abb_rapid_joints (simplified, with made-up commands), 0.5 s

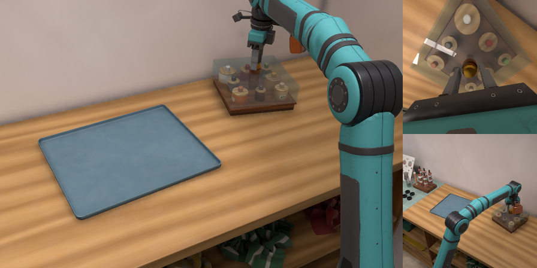R joints -6 21 72 0 87 125, 863 88 126, 0 0 -100, 88 -48 0, 43. Base. Camera -353 460 748, 80 -13 -59, -13 -99 4
MoveAbsJ [-6.3,20.8,72.3,0.0,86.8,125.2], v10, fine, tool0;
g_MoveTo 42.6;
Set_base [0.0,0.0,0.0];

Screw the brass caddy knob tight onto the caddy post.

MoveAbsJ [-6.3,20.6,72.6,0.0,86.2,55.2], v10, fine, tool0;
Set_base [-0.1,0.0,0.0];
